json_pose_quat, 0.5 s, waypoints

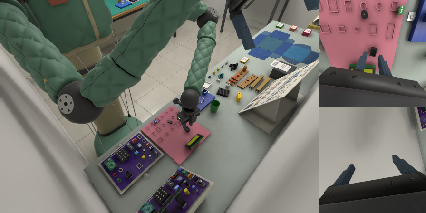R 862 151 1493, 78 -27 -57, -58 4 -81, 110. L 623 228 848, 0 0 -100, 12 99 0, 32. Camera 982 -190 1649, -53 37 -76, 62 78 -6
{"right": {"position": [0.862, 0.151, 1.493], "rotation": [0.240, -0.566, 0.681, -0.397], "gripper": 0.110}, "left": {"position": [0.623, 0.228, 0.848], "rotation": [0.002, 0.062, 0.998, 0.001], "gripper": 0.032}}

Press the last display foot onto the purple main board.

{"right": {"position": [0.863, 0.150, 1.493]}, "left": {"position": [0.622, 0.229, 0.838], "rotation": [0.003, 0.064, 0.998, 0.001]}}
